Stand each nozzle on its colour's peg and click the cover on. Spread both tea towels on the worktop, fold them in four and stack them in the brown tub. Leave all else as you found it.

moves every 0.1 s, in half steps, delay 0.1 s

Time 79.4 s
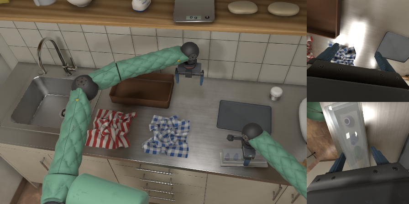C552 R579821413500600500507500600076e640771303 L518784500500600500598500481110e399730452

R477434502500514500496 L494506489500496500492
R463458504500524500500e496510542 L493514486500492500500
R451482506500534500493e494518549 L492520482500490500487
R443498507498538501500e493524553 L490522478500488500500
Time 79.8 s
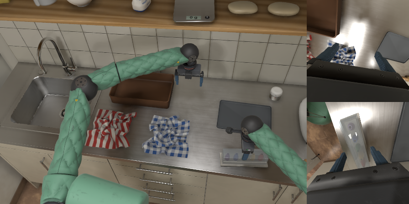C552 R572811414500600500522500597069e640772309 L517786497500600500599500486097e398731452

R441500506498540501500 L490524476500488500494
R439502507500540500500 L490522476500488500500
R441502508500540500495 L490522476500488500495
R443502505501540502500 L490520478500488500500
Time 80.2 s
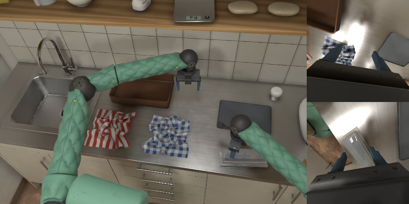C552 R562811415500600500546500589064e638777319 L516791493499600500600501494086e395733453

R441502506501540502497 L492522477500488500494
R441502508500538500500 L490522478500488500500
R441502508498538501497 L490522476500488500495
R441502508500538500500 L490522478500488500500
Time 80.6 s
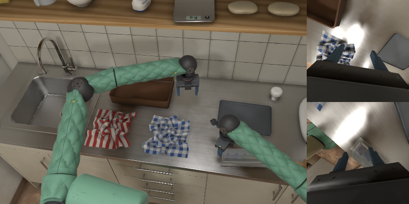C552 R549813417499600500571501570058e635782329 L514797489499600500600501503075e392734453

R441502506500540500500 L492522477500488500494
R441500506500540500500 L491522475500488500500
R441500506501538502495 L490522476500488500495
R441502506501538502500 L490524476500488500500
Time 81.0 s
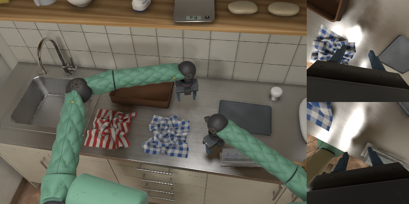C552 R539813419499600500586501550053e631787340 L513802485499600500599501511064e390736454

R443502507498540501497e476520553 L490522478500488500494
R441502508498540501500e477498557 L492522477501488502500
R441502508500540500497e479492554 L490520478501488502495
R441502508500538500500e476506553 L490522476500488500500
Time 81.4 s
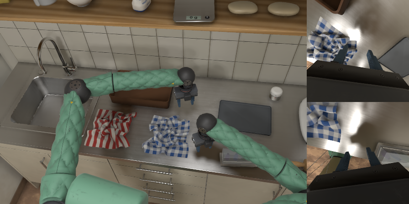C552 R527814420498600500597502524047e626788351 L512807481498600500598502519053e389738454

R441500506501540502500e470514553 L490522478500488500494
R439502507501540502500e477496550 L492524477498488501500
R443502507500538500495e477488550 L492522477500488500496
R449500507500534500500e474498547 L493518479500490500500
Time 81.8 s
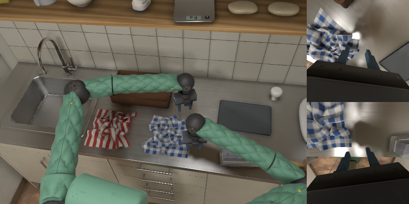C552 R515815422498600500600502496042e621787361 L510812476498600499596502528043e387740454

R453500506501530502500 L493516479500492500500
R469500502501520502500 L495510487500494500500
R483498500500512500500 L495504491
R493496498
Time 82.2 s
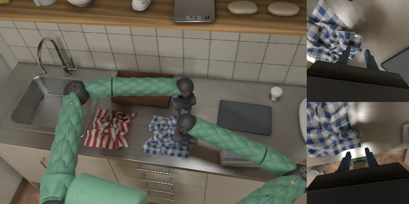C552 R508816423498600501597502477042e617788367 L509816473498600500594502533043e386741454

L497498497
R495498498
hold
hold
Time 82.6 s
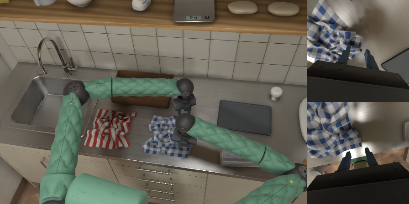C552 R507816423498600501597502477042e617789368 L509816473498600500594502533043e386741454

hold
L497494497
hold
L497494497
hold
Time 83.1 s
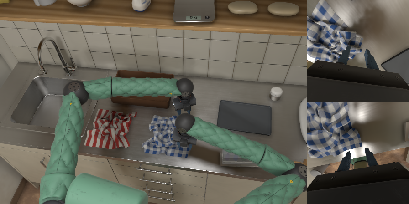C552 R507816423498600501597502477042e617789368 L509815473498600500594502533043e386741454

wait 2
R497520499 L502522499500500500497
R497544499 L506546500500500500495
R499558498 L511560500500502500500
R499558498500502500500 L511558502
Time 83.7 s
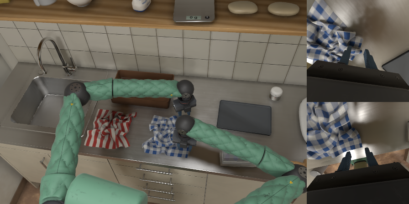C552 R507824423498600501597502477042e617792366 L510823473498600499595502532038e388745455

R497554499 L507556502500502500500e526536502
R497546499 L500546500
R497528499500500500500 L490530495
R497516499 L482518491500500500497
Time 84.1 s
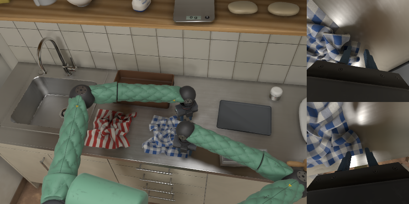C552 R507833423498600500597502476042e617797364 L512833474497600499595503532038e390750455

R497510499 L485510495500500500497
R497510499500500500489 L492508496500500500490
R499506498 L497504499
R499504498501500502479 L499506498500500500493
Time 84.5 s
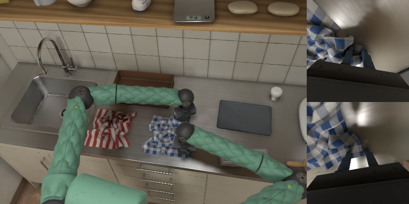C552 R507835423497600500597503476034e617798363 L509835473497600499595503532028e389751455

L499506498498500501500
R500504500501500502490 L499506498498500501490
R500504500501500502490 L497506499499500503490
R499504498501500504494 L497506499499500504494
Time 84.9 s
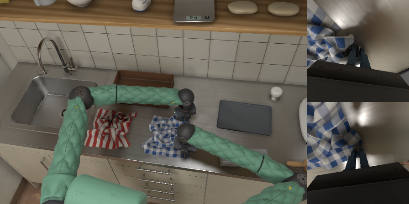C552 R507835423495600501597505476011e618798362 L509835473496600499595504532011e390751455

R499504498501500502494 L497506499499500503494
R499504498500500500494 L499506498498500501494
L497506499
hold
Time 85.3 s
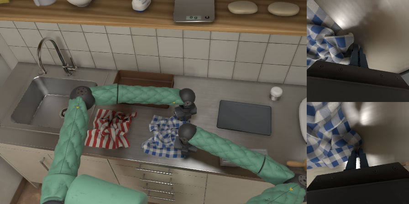C552 R507835423494600501597507476011e618798361 L509835473494600498595506532003e391751455

hold
hold
hold
hold
R507488489499490498500 L485488499501498497500
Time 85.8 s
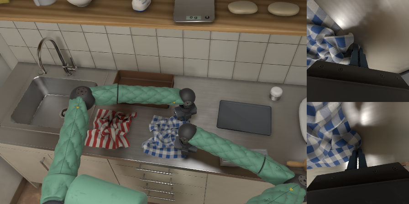C552 R507835423494600502597507476006e618798361 L509835473494600498595506532003e391751455

R514470480499478496500 L470470500501494497500
R520452472499466496500 L456448502501492497500
R520438467501462496500e521456486 L449436499501490497500
R524432464501460496500 L445430500501488497500
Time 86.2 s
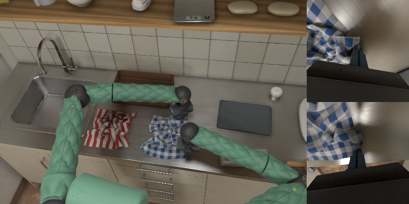C552 R512825418496600501600504500003e622792358 L501825474496600499593504538003e381746455

R524432464501458496500 L447432499501488497500
R525436468499460496500 L449436499501488497500
R526434470499460498500 L448436497501488497500
R524434472499460498500 L446436491501490497500
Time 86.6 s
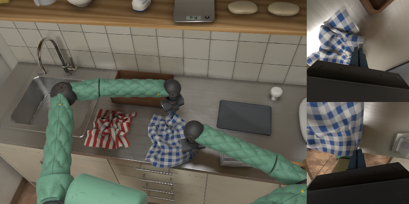C552 R518812412497600500596502529003e626783354 L490812473498600500589502545003e369739453

R520436472501460496500 L443434484501490497500e449470488
R519434474501460496500 L443434476499486498500e446466485
R517434475499462496500 L440432468499480498500
R516432478499464498500e509462490 L439434460499474498500
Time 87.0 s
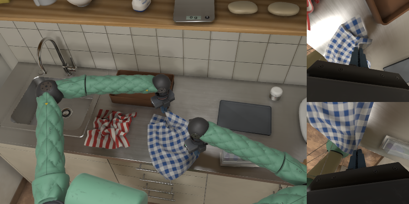C552 R521801407500600500586500551003e629776350 L480801469500600500585500553003e356731449

R515434482500466500500e512442485 L437432452500470500500
R512434485500468500500e511444488 L435434440500468500500
R510432486500468500500 L433432430500466500500
R509432488500468500500e505468496 L434434426498468501500
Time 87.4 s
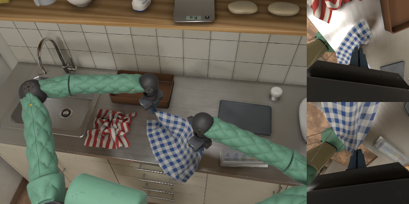C552 R525787404500600500571500570003e631765348 L468787458501600501571499571003e342723443

R509432490500466500500e504456494 L433434424498468501500
R509432490499466498500e505456496 L433432424498466501500
R509432488499468498500 L432432422498466501500
R509434488500468500500 L430434421498466501500
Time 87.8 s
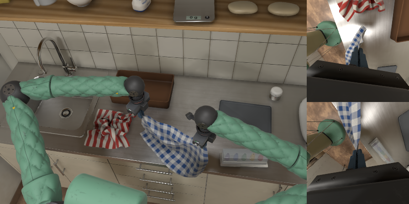C552 R527774402500600500553500585003e632756346 L454774442500600500552500585003e328715435

R509432490500468500500e503452490 L431432423498468501500e439468453
R509434490500468500500e500440487 L433432424498468501500
R509434488500468500500e500446487 L433432424500468500500
R507438489500470500500e497464497 L438438431500470500500
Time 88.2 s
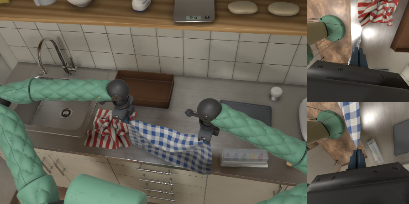C552 R529761401499600500532500595003e633746342 L441761427501600500532499595003e315708424

R506448492499476498500e497476503 L448448442498474501500
R502466495499484498500 L465464461498482501500
R501480497500490500500 L479480478498490501500
L492492490
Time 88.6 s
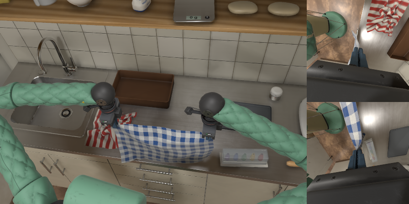C552 R530753399500600500519500598003e633742342 L433753418501600500518500598003e308705417

hold
hold
R497496497
hold
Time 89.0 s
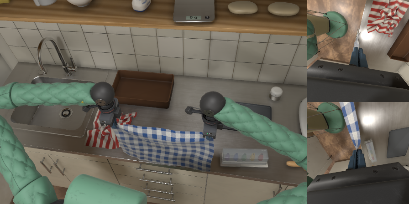C552 R531753400500600500519500598003e633742342 L433753418500600500518500598003e307705417

hold
hold
hold
hold
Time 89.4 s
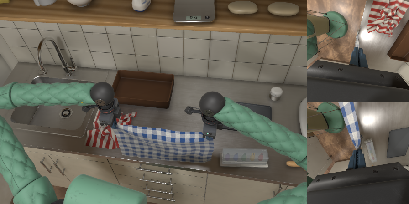C552 R530753400500600500519500598003e633742342 L433753418500600500518500598003e307705417

hold
hold
hold
hold
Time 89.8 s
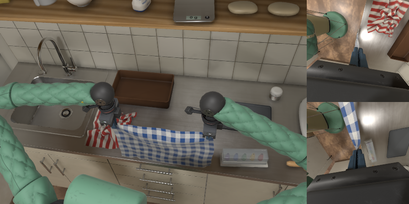C552 R531753400500600500519500598003e633742342 L433753418500600500518500598003e307705417

hold
hold
hold
hold
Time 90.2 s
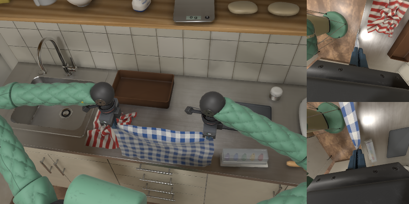C552 R531753400500600500519500598003e633742342 L433753418500600500518500598003e307705417

hold
hold
hold
hold
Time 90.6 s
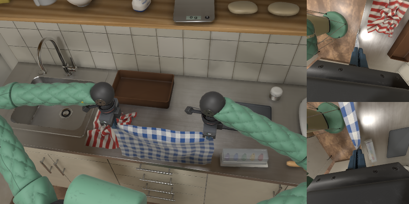C552 R531753400500600500519500598003e633742342 L433753418500600500518500598003e307705417

hold
hold
hold
hold
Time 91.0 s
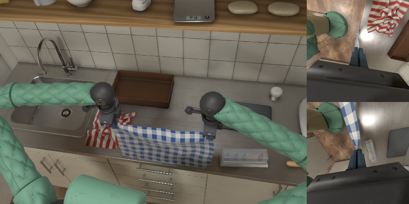C552 R531753400500600500519500598003e633742342 L433753418500600500518500598003e307705417

hold
hold
hold
hold
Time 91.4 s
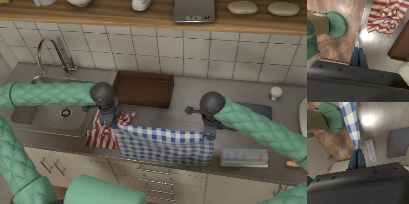C552 R531753400500600500519500598003e633742342 L433753418500600500518500598003e307705417

hold
hold
hold
hold
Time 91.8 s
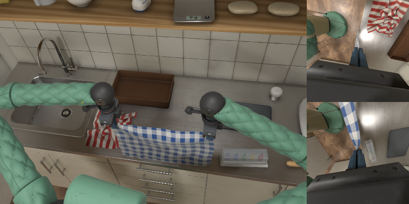C552 R531753400500600500519500598003e633742342 L433753418500600500518500598003e307705417

hold
hold
hold
hold
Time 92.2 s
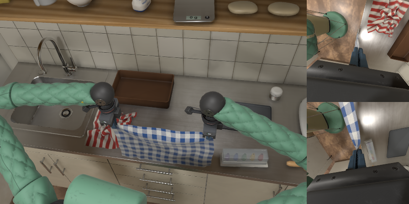C552 R531753400500600500519500598003e633742342 L433753418500600500518500598003e307705417

hold
hold
hold
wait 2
R502522518 L500522519
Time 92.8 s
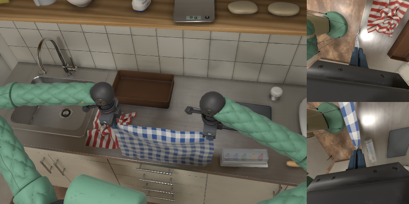C552 R531753400500600500519500598003e633742342 L433753418500600500518500598003e307705417

R505548539 L504548541501500502500
R508570559 L509570562
R510576571 L512578572e518540534
R514576578497498499500 L512578578500500500500e520540533
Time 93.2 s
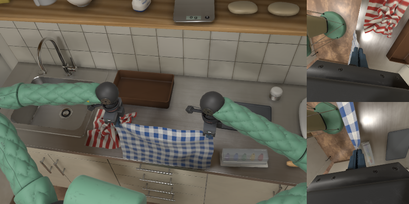C552 R533768413500600499519501598003e632748345 L436769432499600499518501598003e310712422

R513572580 L511572581498500501500e525540534
R514570582498500501500 L513570585e527544535
R515570586498500501500 L513572586498500501500e532546538
R515574586498500501500 L515572586497500499500e534544537
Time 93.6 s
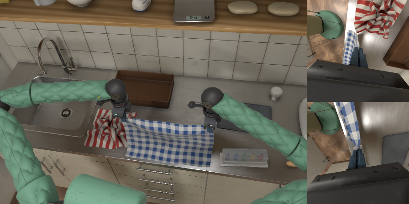C552 R536782428499600496518504598003e630755351 L438782447499600497519503598003e315720428

R514576584498500501500 L514576582497500499500
R513580580498500501500 L513578580498500501500
R512580578498500501500 L514582578498500501500
R513580574497500499500e475532545 L514582576498500501500e542548534
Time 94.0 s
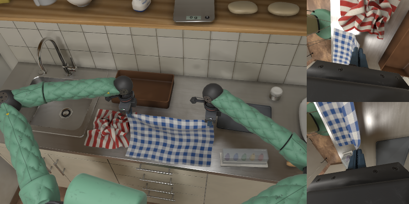C552 R539799446499600494518506598003e626763359 L442798464498600494519506598003e321728435

R512584572497500499500e473532545 L512584572e545546533
R514586569498500501500e471536544 L512586570498500501500e547548532
R510588566498500501500 L510588566497500499500e545552531
R511580562498500501500 L511582562497500499500
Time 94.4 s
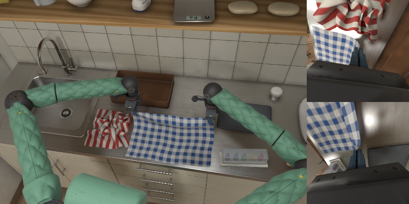C552 R542817460498600491518509598003e622769366 L444817479498600491519509598003e328737441

R507574557498500501500 L509574556498500501500
R510560552498500501500 L509562550496500501500
R506550542496500501529 L507550544496500499529
R505528526 L503528527
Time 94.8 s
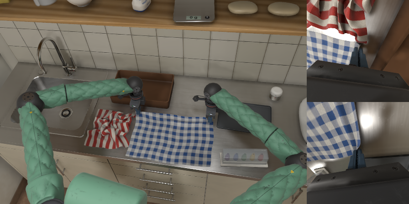C552 R544831471497599488518513598003e617775373 L446831490497599488519512597003e336745445

hold
hold
L499494496
hold
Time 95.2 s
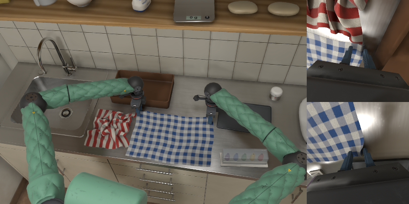C552 R544833472497599488518512598032e616776373 L446832491497599488519512598032e336746445

R498498501
hold
hold
hold
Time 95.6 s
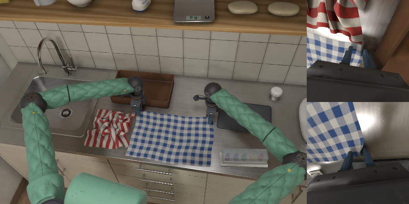C552 R544833473497599488518513598032e616776374 L447833492497599488519512597032e336746445

R497464497 L499466496
R497432499 L499434498e509474501
R497402499 L497402499e508460499
R499394496 L499396496e510458499
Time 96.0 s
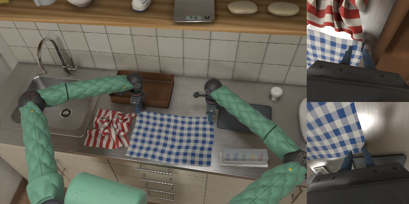C552 R544819473497599488518512598032e616771374 L447819492498599488519512598032e335740444

R497400491499506498500e495462515 L511400494500504500500
R493422481499512498500e498470507 L525422493500512500500
R491454467501522497500 L549454489500524500500
R491482456501532497503 L569482484501532497503
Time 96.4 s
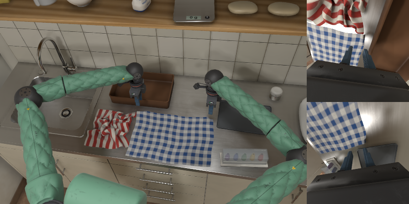C552 R543806469498599489527512596032e618765373 L452805491497599489527512596032e339733444

R490494448501538497500 L580498480501538497500
R490496446502540499500 L583498482501538497500
R488498447502538499500 L580498481501538497500
R488500447501538497500 L580500481501538497500
